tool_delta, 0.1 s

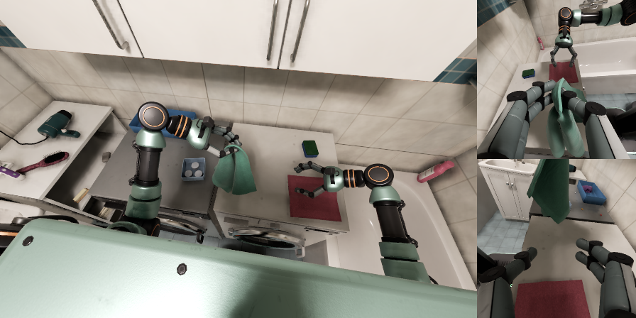R 225 599 287, -82 53 23, 14 -19 97, 60, tips 0 -39 145, 12 38 146, -12 38 147. L -16 436 322, 84 54 -2, -14 20 -97, 0, tips 0 6 146, 12 -8 148, -12 -8 147. Base. Head 9 57. Camera 1640, -1 84 54, 100 1 0

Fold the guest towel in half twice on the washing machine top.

R504498502500500500501t500500500i500500500m500500500 L499502496500500500500t500471481i500525486m500524487 B502497500 E499500
